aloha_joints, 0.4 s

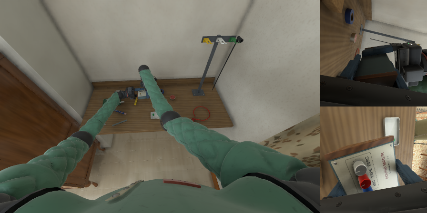R joints 44 -16 -9 48 -1 -114 102, 878 63 129, -38 -5 -92, -92 -11 39, 92. L joints 35 19 -35 52 128 -70 -15, 913 101 129, 12 -99 -1, 0 -1 100, 58. Torso joints 945. Camera 165 -1 898, 60 -4 -80, -6 -100 0
[0.613, 0.330, -0.606, 0.913, 2.240, -1.219, -0.257, 0.53, 0.765, -0.286, -0.158, 0.830, -0.021, -1.998, 1.779, 0.83, 0.945]

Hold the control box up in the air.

[0.614, 0.328, -0.603, 0.911, 2.243, -1.221, -0.261, 0.44, 0.759, -0.285, -0.155, 0.833, -0.016, -2.000, 1.772, 0.74, 0.945]
